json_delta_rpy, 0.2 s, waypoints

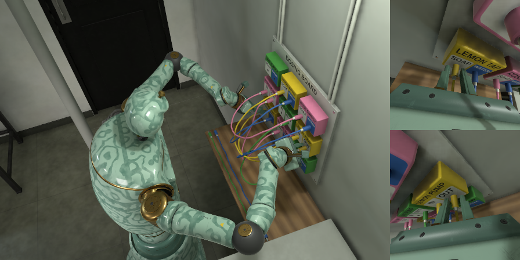R 639 -144 348, 78 35 -53, 3 -85 -52, 24. L 626 201 228, 79 -14 -59, 3 -96 26, 24. Camera 156 -826 1423, 9 65 -76, 96 -27 -11

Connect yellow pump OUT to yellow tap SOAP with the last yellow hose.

{"right": {"position": {"x": -25.6, "y": -16.0, "z": 16.6}, "rotation": {"roll": -0.2, "pitch": 0.0, "yaw": 0.2}}, "left": {"position": {"x": -28.2, "y": 7.2, "z": 19.2}, "rotation": {"roll": 0.1, "pitch": -0.2, "yaw": 0.3}}}
